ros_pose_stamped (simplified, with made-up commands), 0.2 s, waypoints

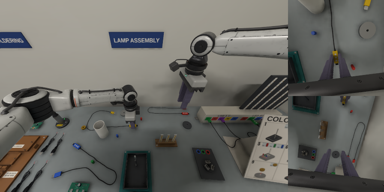R 485 -186 226, 0 0 -100, 100 4 0, 36. L 485 68 28, 0 0 -100, 100 3 0, 16. Base. Head 0 41. Camera 154 0 561, 75 0 -66, 0 -100 0
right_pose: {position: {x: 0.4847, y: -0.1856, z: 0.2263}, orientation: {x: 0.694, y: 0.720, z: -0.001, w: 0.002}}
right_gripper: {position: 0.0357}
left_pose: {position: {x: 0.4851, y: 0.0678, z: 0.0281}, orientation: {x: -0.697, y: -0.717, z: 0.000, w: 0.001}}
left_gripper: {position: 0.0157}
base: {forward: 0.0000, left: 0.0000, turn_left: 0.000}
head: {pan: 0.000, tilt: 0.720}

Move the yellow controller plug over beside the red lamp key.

right_pose: {position: {x: 0.4845, y: -0.1853, z: 0.2258}, orientation: {x: 0.694, y: 0.720, z: -0.001, w: 0.002}}
left_pose: {position: {x: 0.4848, y: 0.0650, z: 0.0157}, orientation: {x: -0.694, y: -0.720, z: 0.003, w: -0.003}}
left_gripper: {position: 0.0000}
base: {forward: -0.0001, left: 0.0000, turn_left: 0.000}
